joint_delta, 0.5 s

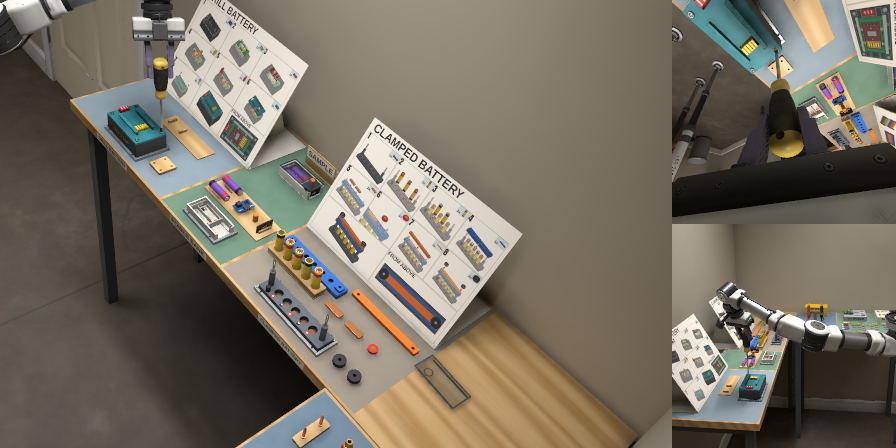R joints -29 100 71 52 -113 -110 82, 847 -46 221, -18 -38 -91, 91 -42 0, 32. Torso joints 566. Base. Camera 144 -1223 1111, 56 46 -69, 74 -65 17

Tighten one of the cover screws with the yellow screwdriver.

R559533577396467447707468 B500500500
